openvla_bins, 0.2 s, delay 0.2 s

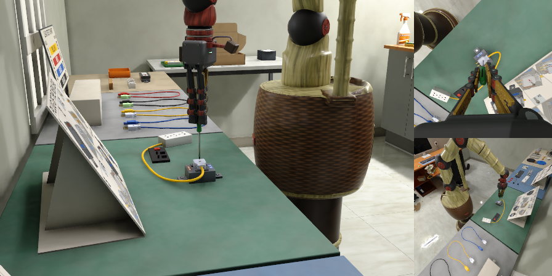R -17 -56 1079, 0 96 29, -39 26 -88, 15. Base. Camera 419, -1 -96 -29

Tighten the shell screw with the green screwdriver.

127 128 129 128 44 105 13 128 128 128
